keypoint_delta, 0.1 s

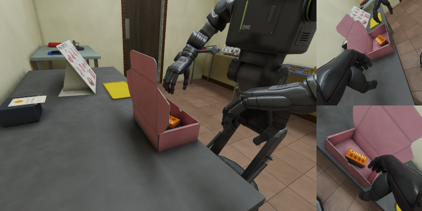R 100 229 658, -1 100 0, -75 0 -66, 71, tips 15 4 124, 21 90 125, 4 90 125, -12 90 122, -28 92 108. L 203 191 290, -13 98 13, 69 18 -70, 39, tips 15 -20 125, 21 -74 126, 4 -74 125, -13 -74 122, -27 -77 110. Base. Camera 1143, 2 43 90, 100 -5 0

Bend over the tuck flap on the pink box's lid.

R497501503501500500501500500t500500500i500499500m500500500r500500500l500500500 L497499503504501496498500503t500500500i500500500r500500500l500501500 B500501499
